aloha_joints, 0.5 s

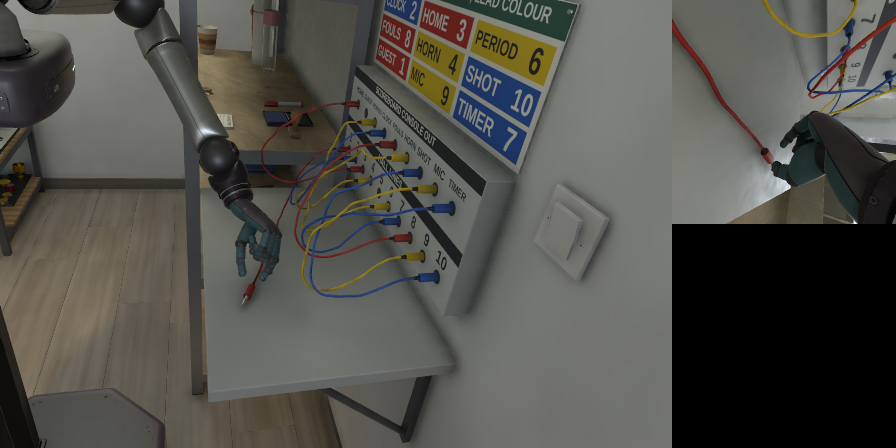R joints -57 100 -43 98 -15 9 78, 454 -69 42, -25 -59 -77, 92 -39 0, 13, tips 15 27 124, 15 66 126, 6 44 74, -10 40 66, -22 39 60. Torso joints 947. Base. Camera 350 -807 607, 28 81 -51, 96 -25 13
[-1.001, 1.743, -0.749, 1.711, -0.253, 0.163, 1.370, 0.14, 0.015, 0.027, 0.124, 0.015, 0.066, 0.126, 0.006, 0.044, 0.074, -0.010, 0.040, 0.066, -0.022, 0.039, 0.060, 0.947, 0.000, 0.000, 0.000]

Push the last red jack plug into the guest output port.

[-0.990, 1.832, -0.743, 1.656, -0.242, 0.147, 1.411, 0.14, 0.015, 0.027, 0.124, 0.015, 0.067, 0.126, 0.006, 0.044, 0.074, -0.010, 0.040, 0.066, -0.021, 0.039, 0.059, 0.947, 0.000, 0.000, 0.000]
